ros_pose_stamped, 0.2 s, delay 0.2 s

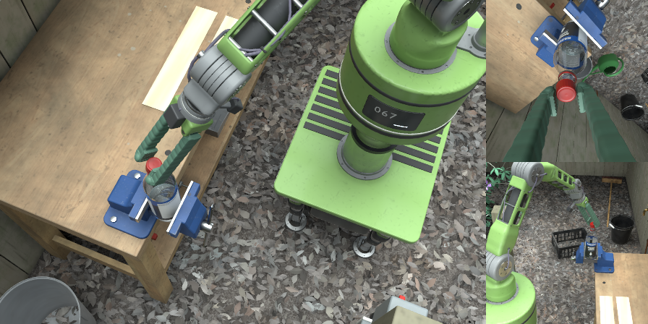R 625 -446 330, 27 -40 -88, 63 76 -15, 33. Camera 999 -104 1327, -41 -15 -90, -38 93 1
pose: {position: {x: 0.6247, y: -0.4459, z: 0.3297}, orientation: {x: 0.311, y: 0.918, z: -0.151, w: 0.197}}
gripper: {position: 0.0325}

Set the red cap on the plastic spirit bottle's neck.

pose: {position: {x: 0.6249, y: -0.4511, z: 0.3224}, orientation: {x: 0.327, y: 0.927, z: -0.073, w: 0.169}}
gripper: {position: 0.0004}
